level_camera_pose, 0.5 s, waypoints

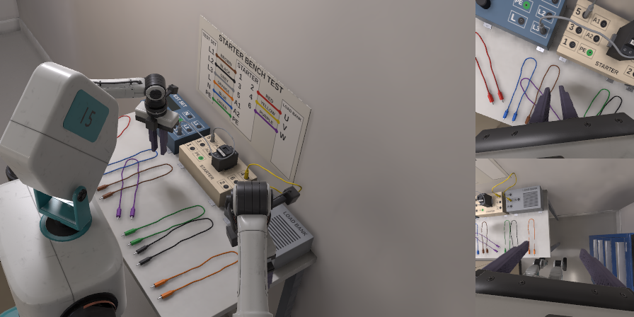R 115 904 669, 10 96 26, 39 20 -90, 128. L -143 1179 1280, 3 100 7, 92 0 -39, 22. Base. Camera 1309, 7 68 73, 100 -10 0
R529726417510596526539520410128 L464795570503600507592500461022 B500500500

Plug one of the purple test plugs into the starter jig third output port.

L451811546498592462600499494022
